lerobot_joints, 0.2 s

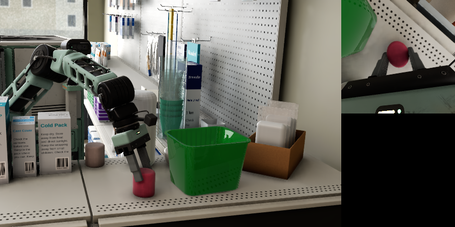R joints -42 40 -34 68 33 59 -31, 831 173 59, 29 23 -93, 61 -79 0, 47. Torso joints 990. Camera 1791 -314 477, -84 49 -23, 50 87 4
{"j1.pos": -42.3, "j2.pos": 40.0, "j3.pos": -33.6, "j4.pos": 67.7, "j5.pos": 32.8, "j6.pos": 59.0, "j7.pos": -31.4, "grip.pos": 43, "t1.pos": 990.3}

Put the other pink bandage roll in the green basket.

{"j1.pos": -42.3, "j2.pos": 39.9, "j3.pos": -33.7, "j4.pos": 67.5, "j5.pos": 32.7, "j6.pos": 59.3, "j7.pos": -31.3, "grip.pos": 41, "t1.pos": 990.3}
